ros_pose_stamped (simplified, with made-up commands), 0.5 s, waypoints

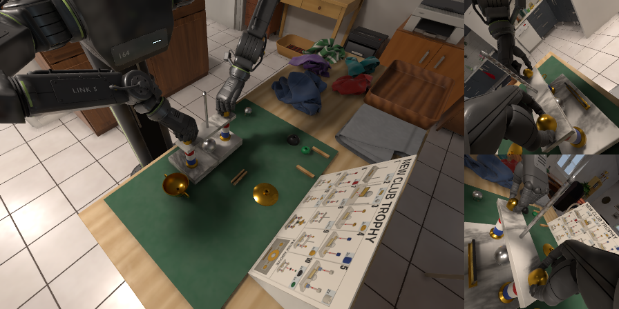R 401 -84 176, -1 -1 -100, 79 61 -1, 11, tips 11 24 104, 14 57 105, 6 38 53, -9 35 47, -18 35 43. L 403 86 176, 1 2 -100, -6 100 2, 12, tips 13 -22 104, 14 -56 105, 5 -38 53, -8 -36 47, -18 -35 43. Base. Camera 777 -321 657, -39 47 -79, 74 67 3
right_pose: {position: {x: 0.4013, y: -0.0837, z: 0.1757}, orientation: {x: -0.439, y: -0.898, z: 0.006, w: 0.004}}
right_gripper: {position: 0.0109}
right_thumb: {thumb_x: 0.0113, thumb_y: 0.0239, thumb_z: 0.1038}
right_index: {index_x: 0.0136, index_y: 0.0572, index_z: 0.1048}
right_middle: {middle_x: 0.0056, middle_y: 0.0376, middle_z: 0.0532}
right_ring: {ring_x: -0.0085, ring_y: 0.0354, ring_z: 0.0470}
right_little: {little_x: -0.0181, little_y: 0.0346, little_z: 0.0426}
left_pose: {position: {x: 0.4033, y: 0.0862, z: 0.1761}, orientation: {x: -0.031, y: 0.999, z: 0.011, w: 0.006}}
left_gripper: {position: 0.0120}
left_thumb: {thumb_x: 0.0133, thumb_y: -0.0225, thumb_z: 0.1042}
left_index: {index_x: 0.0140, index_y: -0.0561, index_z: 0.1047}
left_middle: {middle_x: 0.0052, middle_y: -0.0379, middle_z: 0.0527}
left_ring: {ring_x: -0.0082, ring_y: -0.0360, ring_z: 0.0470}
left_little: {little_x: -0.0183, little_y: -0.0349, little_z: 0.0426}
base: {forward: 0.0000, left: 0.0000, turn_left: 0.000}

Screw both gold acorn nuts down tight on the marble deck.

right_pose: {position: {x: 0.4028, y: -0.0824, z: 0.1757}, orientation: {x: -0.791, y: -0.612, z: 0.001, w: 0.012}}
right_gripper: {position: 0.0000}
right_thumb: {thumb_x: 0.0154, thumb_y: 0.0399, thumb_z: 0.0988}
right_index: {index_x: 0.0151, index_y: 0.0402, index_z: 0.0999}
right_middle: {middle_x: 0.0056, middle_y: 0.0377, middle_z: 0.0531}
right_ring: {ring_x: -0.0086, ring_y: 0.0356, ring_z: 0.0468}
right_little: {little_x: -0.0175, little_y: 0.0338, little_z: 0.0432}
left_pose: {position: {x: 0.4033, y: 0.0862, z: 0.1781}, orientation: {x: 0.478, y: 0.878, z: 0.001, w: -0.001}}
left_gripper: {position: 0.0000}
left_thumb: {thumb_x: 0.0147, thumb_y: -0.0390, thumb_z: 0.0989}
left_index: {index_x: 0.0161, index_y: -0.0386, index_z: 0.0983}
left_middle: {middle_x: 0.0052, middle_y: -0.0380, middle_z: 0.0526}
left_ring: {ring_x: -0.0083, ring_y: -0.0361, ring_z: 0.0468}
left_little: {little_x: -0.0180, little_y: -0.0349, little_z: 0.0426}
base: {forward: 0.0000, left: 0.0001, turn_left: 0.000}
